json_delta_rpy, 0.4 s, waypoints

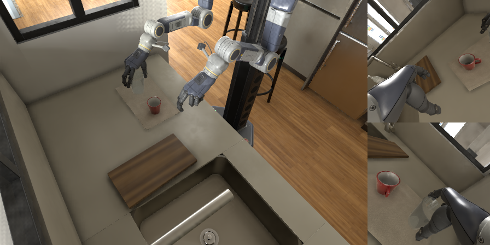R 601 -68 1028, 19 6 -98, 95 25 20, 96, tips 15 -9 124, 24 103 125, 6 103 125, -10 41 65, -22 40 58. L 521 240 1107, 8 0 -100, -100 0 -8, 83, tips 16 2 125, 24 -96 126, 6 -96 126, -10 -40 66, -22 -39 59. Camera 911 728 1795, -36 -49 -79, -82 57 2

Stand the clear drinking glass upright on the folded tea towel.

{"right": {"position": {"x": -0.1, "y": 0.5, "z": 14.8}, "thumb": {"thumb_x": 0.0, "thumb_y": -0.1, "thumb_z": 0.2}, "index": {"index_x": -0.1, "index_y": 0.0, "index_z": 0.3}, "middle": {"middle_x": -0.1, "middle_y": 0.2, "middle_z": 0.0}, "ring": {"ring_x": 0.0, "ring_y": 0.0, "ring_z": 0.8}, "little": {"little_x": 0.5, "little_y": -1.0, "little_z": 1.6}}, "left": {"position": {"x": 0.1, "y": -0.1, "z": 0.0}, "thumb": {"thumb_x": -0.1, "thumb_y": 0.0, "thumb_z": 0.0}, "index": {"index_x": 0.0, "index_y": -0.2, "index_z": 0.0}, "middle": {"middle_x": -0.1, "middle_y": 0.0, "middle_z": 0.0}, "ring": {"ring_x": 0.0, "ring_y": 0.0, "ring_z": 0.1}, "little": {"little_x": 0.0, "little_y": -0.1, "little_z": 0.0}}}
